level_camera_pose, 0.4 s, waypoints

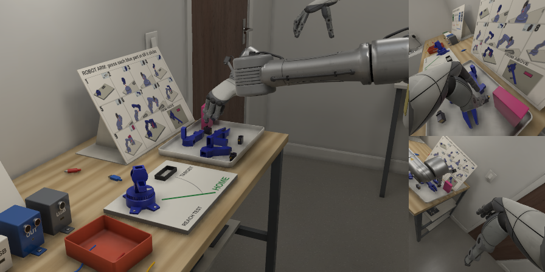R 399 244 1642, 0 100 0, -98 0 21, 104, tips 9 -10 133, 25 112 135, 6 113 135, -11 113 131. L 19 482 1401, -27 94 21, 62 0 78, 7, tips 16 -34 134, 17 -67 135, 7 -47 81, -11 -43 72. Camera 545, 0 36 93, 100 0 0
R600561661500600500402500521104t500500500i500500500m500500500r500500500 L505620600473594521562500578007t500500500i500500500m500500500r500500500

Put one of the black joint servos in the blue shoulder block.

L503629601473594522563500578008t499500500i500499500
